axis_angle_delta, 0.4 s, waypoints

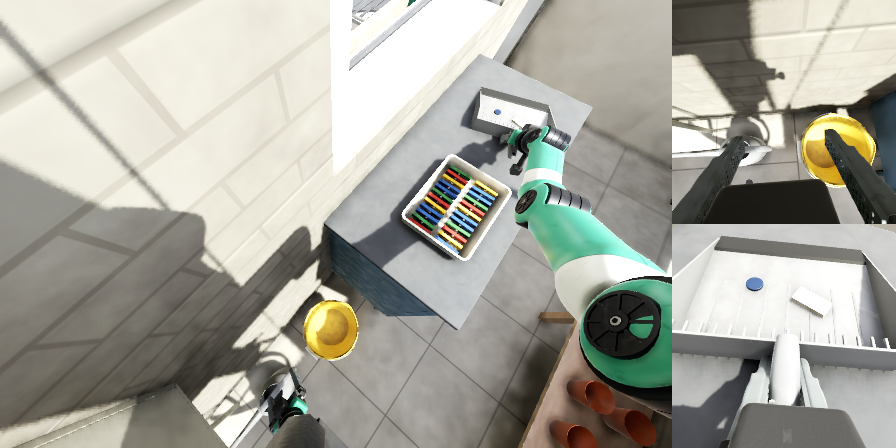R 144 -824 960, 21 -67 -71, -96 -29 0, 22. L 238 200 773, 48 0 -88, 0 -100 0, 80. Base. Camera 236 -43 1592, 23 -28 -93, -77 -64 0

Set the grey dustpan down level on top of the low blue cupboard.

right position: 0.0 0.0 -0.1; rotation: 0.78 0.63 0.00 0.5; gripper: 5.2
left position: 0.0 0.0 0.0
base: 0.1 0.0 0.0
